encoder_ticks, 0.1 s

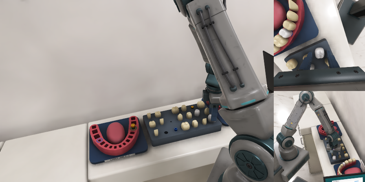R joints 20 33 -45 130 46 33 52, 259 -320 68, 1 -1 -100, -45 89 -1, 42. Torso joints 530. Base. Camera 78 379 627, 54 -66 -52, -81 -58 -11
2278,2427,1540,3532,2573,2420,2643,42,530,0,0,2048

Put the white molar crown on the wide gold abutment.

2301,2441,1568,3535,2601,2399,2617,42,530,0,0,2048
